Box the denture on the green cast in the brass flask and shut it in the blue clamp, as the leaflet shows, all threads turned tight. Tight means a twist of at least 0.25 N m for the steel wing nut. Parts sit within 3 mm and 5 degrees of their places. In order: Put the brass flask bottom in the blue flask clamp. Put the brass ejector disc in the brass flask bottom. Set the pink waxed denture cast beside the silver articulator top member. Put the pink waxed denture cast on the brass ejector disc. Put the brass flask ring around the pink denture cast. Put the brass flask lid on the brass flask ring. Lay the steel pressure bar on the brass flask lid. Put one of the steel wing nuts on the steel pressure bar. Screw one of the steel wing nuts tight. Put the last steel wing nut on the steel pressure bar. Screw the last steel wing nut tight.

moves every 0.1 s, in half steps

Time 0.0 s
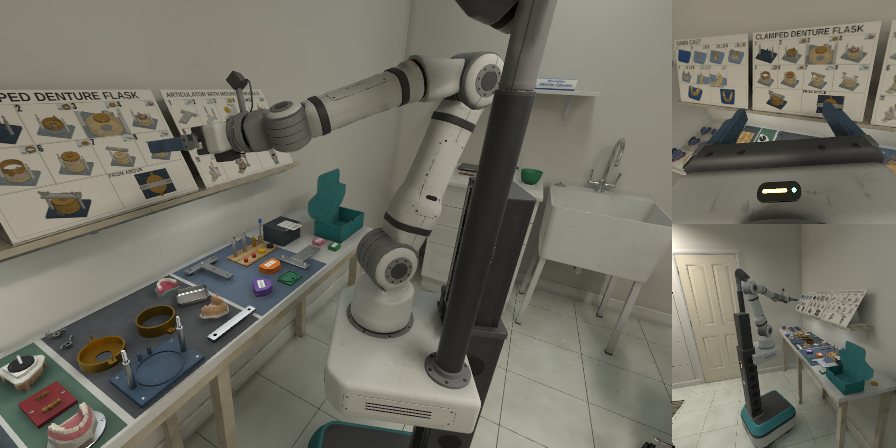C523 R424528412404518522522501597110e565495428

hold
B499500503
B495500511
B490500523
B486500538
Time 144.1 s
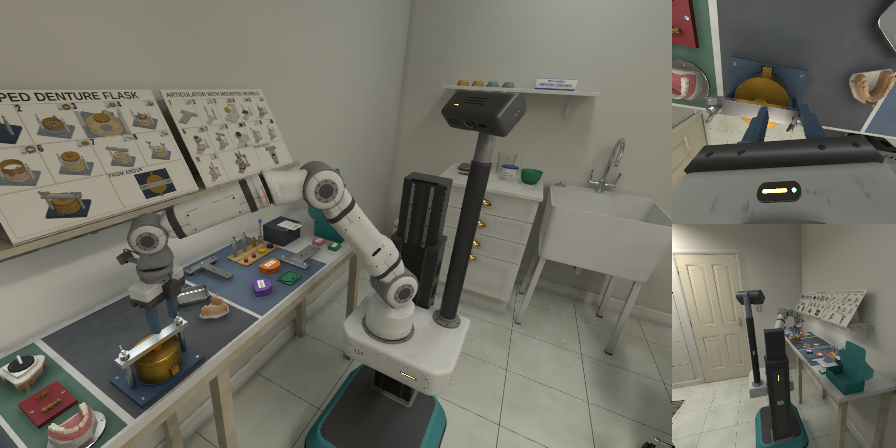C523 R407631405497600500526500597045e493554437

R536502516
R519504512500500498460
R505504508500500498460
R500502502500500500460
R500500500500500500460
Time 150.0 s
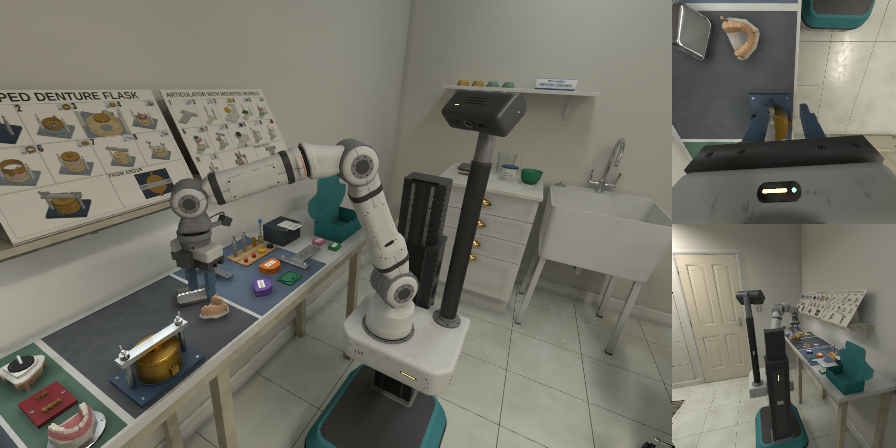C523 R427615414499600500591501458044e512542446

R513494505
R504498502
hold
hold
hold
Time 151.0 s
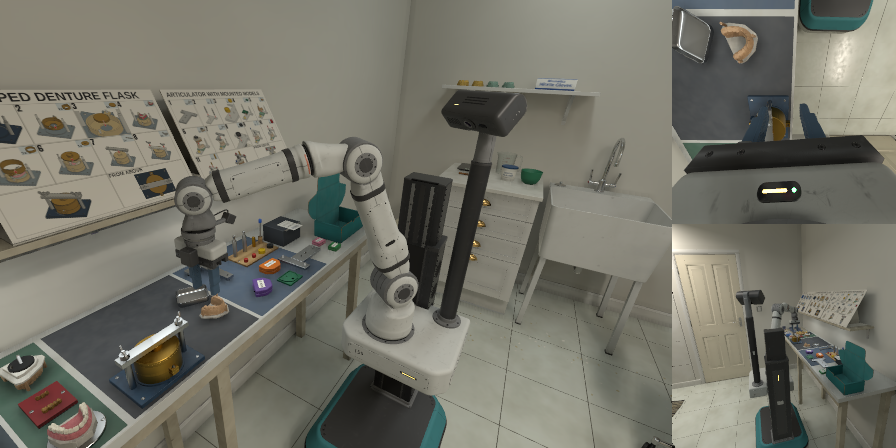C523 R428614415499600500591501458044e514541447

done
